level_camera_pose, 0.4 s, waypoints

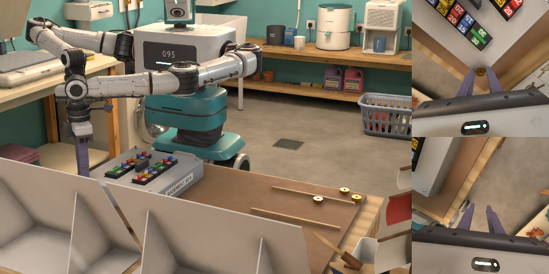R -421 637 1794, 0 100 0, -100 0 3, 36. L -359 664 1531, 0 100 0, 39 0 -92, 34. Base. Camera 749, 0 34 94, 100 1 0
R395659699500600500400500503036 L410666633500600500539500408034 B500500500

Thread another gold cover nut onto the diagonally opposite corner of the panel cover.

L414659632500600500547500412034
